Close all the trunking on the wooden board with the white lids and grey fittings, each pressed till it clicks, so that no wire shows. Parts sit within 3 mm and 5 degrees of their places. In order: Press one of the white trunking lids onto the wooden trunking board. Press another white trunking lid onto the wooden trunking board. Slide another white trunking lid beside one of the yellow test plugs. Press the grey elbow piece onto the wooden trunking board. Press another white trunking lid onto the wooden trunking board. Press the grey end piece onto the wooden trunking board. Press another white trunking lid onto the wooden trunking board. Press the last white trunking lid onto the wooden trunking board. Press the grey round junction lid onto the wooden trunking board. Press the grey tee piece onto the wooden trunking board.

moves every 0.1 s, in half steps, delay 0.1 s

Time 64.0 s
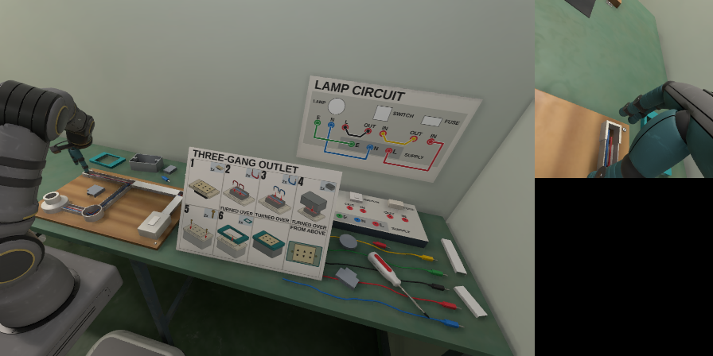C535 R342629434500600498427502568067t513500604i518579607m504579605e394547356

R543492553504596500500t500500501i500503498m500500501
R563492545504596500500t500498500i500501499m500501500
R571492529504596500500i500503498m500501500
R568492512504596500500i500503498
R557494488504596497500i500503498
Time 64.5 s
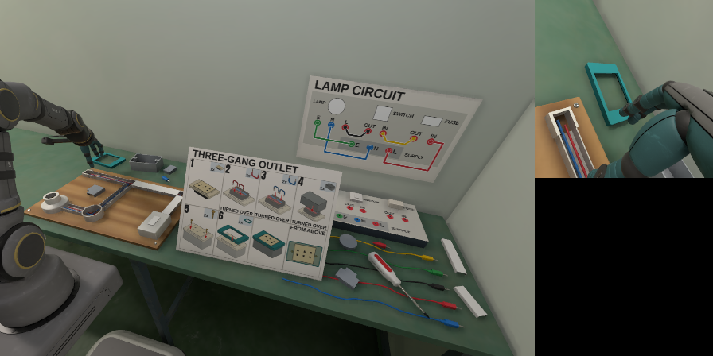C535 R349629444499600499485501599065t513501605i517579607m504579605e376544353

R545496469504596497500i500503498
R530496450504598497500t500505500i500505499m500498500
R517496435502598496500t500511501i500501500m500496500
R508496421502596496500t501516500i500496501m500495500
R503500414500596496500t500495500i500500499m500502500
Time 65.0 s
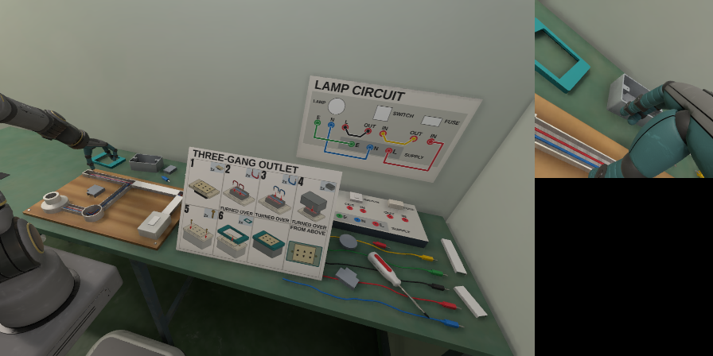C535 R357628438499600501550500586062t513504605i517581607m504577605e365544347

R499508412500592496500i500499498
R498520419499584497500i500500498
R498538441499560497500i501500498
R500548464499534497500
R501540485
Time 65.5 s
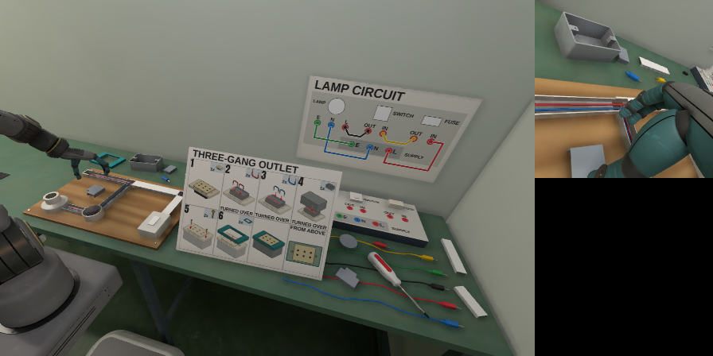C535 R357631421501600501591499542065t513500605i517577606m504579605e359545344

R503522495498506499500
hold
hold
hold
hold
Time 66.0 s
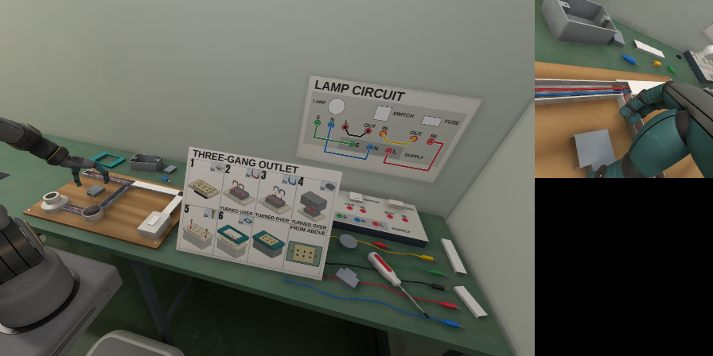C535 R357636419502600500593498536066t513500605i518578605m504579605e356547346

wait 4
R502510501500490500500t500503500i500496500m500496500
R501524503500482500500
R501536503500482500500t500503500
R502540501t500501500m500499500
R502534501t500506500i500495500m500498500
R503524499t500499500i500499500m500499500
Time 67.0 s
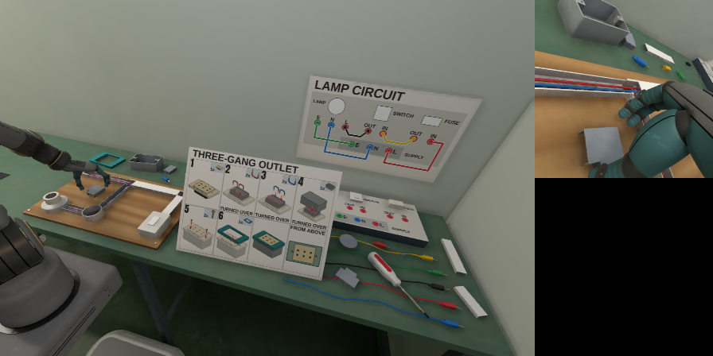C535 R357641420502600500590498544059t513503605i518575605m504575605e355547347

Rt500505500i500496500m500498500
Rt500499500i500503500m500501500
hold
R502500501
hold
hold
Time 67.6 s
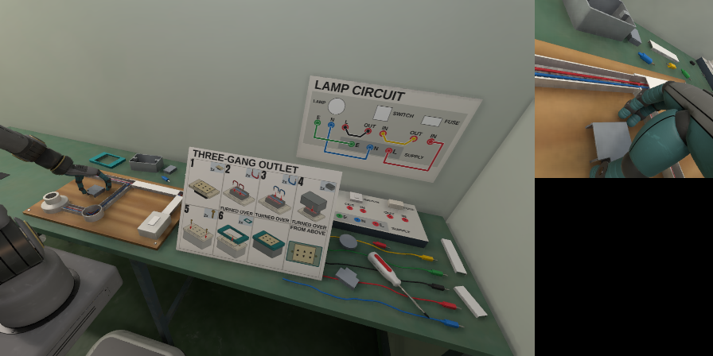C535 R357644420502600501590498544057t513505605i518575605m504575605e354548347

Rt500503500i500495500m500495500
hold
R502498501i500495500m500495500
Rt500503500i500495500m500495500
Ri500495500m500495500
R502500501t500503500i500495500m500495500
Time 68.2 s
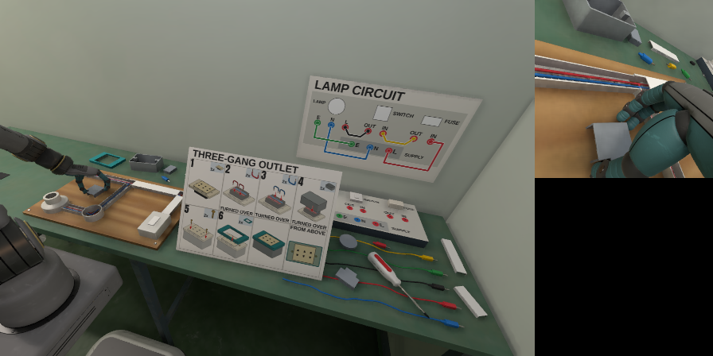C535 R357644420502600501590498544047t513508605i518568605m504568605e354548348

Rt500503500i500495500m500495500
Rt500503500i500495500m500495500
R502500501502500501500t500499500i500495500m500495500
R502494501t500502500i500499500m500499500
R502472501t500509499i499496499m500499499
R507446499499500502500t501516498i499494499m500498499
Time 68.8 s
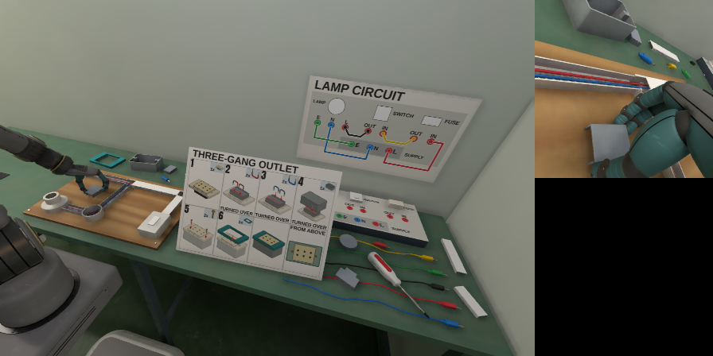C535 R357644420502600501590498544041t513508605i518562605m504562606e354548347

R536420500499498502500t501516497i499492498m500496498
R573410501498496504500t501516498i500489498m500493499
R618430501497494505500i500488498m500492499
R648460500497492505500
R664486499497492505500t500516497i499490498
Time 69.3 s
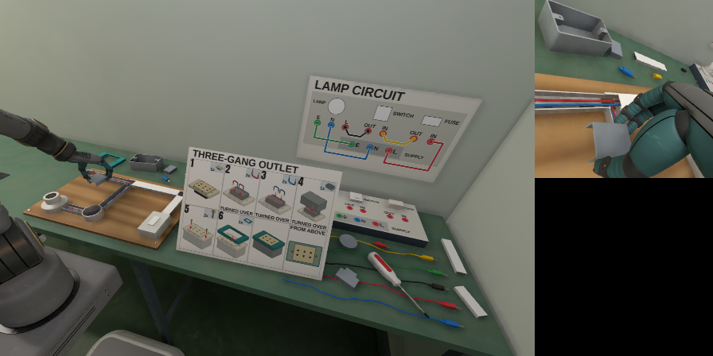C535 R366630420500600501589500546037t513512605i518561605m503562605e364542342

R670496500497492505500
R673500499497492505500
R674500500497492505500
R674500500497490505500
R672502501497490505500
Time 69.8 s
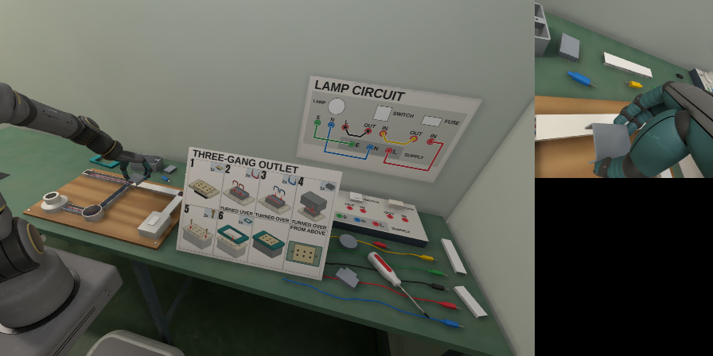C535 R400628420495600498586505551037t512512604i518560605m503561606e376539339

R658520501497492505500
R639538500498492504500
R594554500
R552558499
R520542501
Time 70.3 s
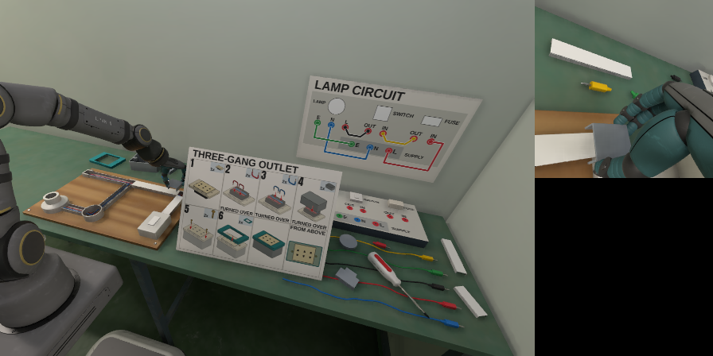C535 R430633420491600496583510556037t512512604i518560605m503561606e382542348

R504524500500500500500
hold
hold
hold
hold
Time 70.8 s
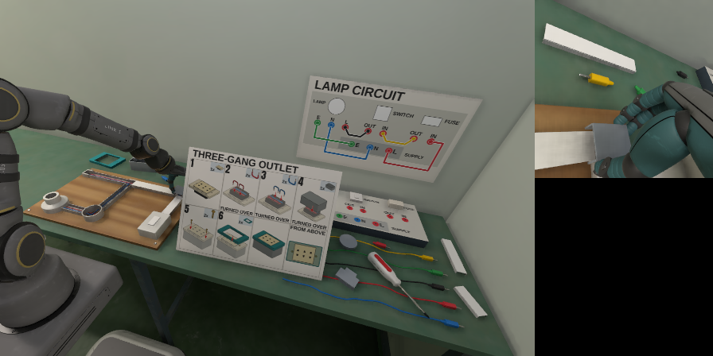C535 R432639420492600496582509556037t512512604i518560605m503561606e383543352

R503498504499500497500
R503500504500500496500
R503504504
R502510501
R502510501
R500508500
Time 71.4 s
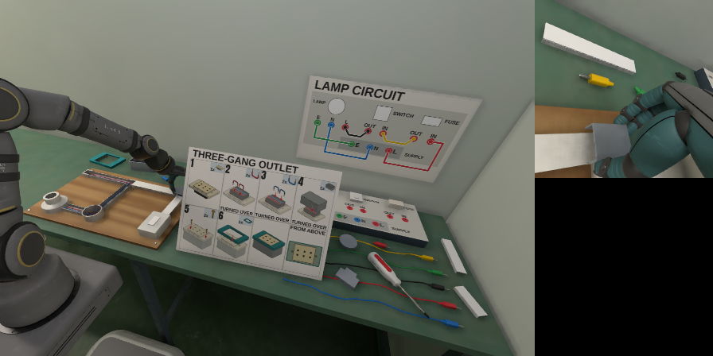C535 R433640421494600496582508556037t512512604i518560605m503561606e382544353

R498504499
R495502497
R496500498501498498500
R496502498503498495500
R498502499503500495500
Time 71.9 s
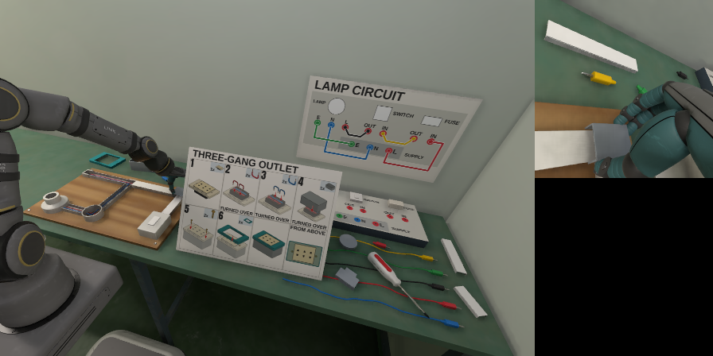C535 R432641421494600496582507556036t512512604i518561605m503561606e381544353

R498504499504500493500
R500504500504500493500
R500504500504500491500
R499504497505500489500
R498504499507500490500
